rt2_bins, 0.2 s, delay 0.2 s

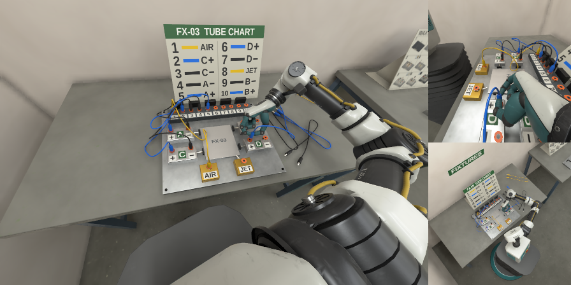R 340 -328 69, -55 32 -77, 48 87 2, 2, tips 17 34 106, 18 58 108, 6 45 63, -10 43 56, -22 42 51. Base. Head -27 48. Camera 141 -41 487, 46 -30 -84, -45 -89 7

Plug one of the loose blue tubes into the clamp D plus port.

0 128 128 127 129 127 128 255 128 128 128 128 128 128 128 128 128 128 128 128 128 128 128 128 128 128 128 128
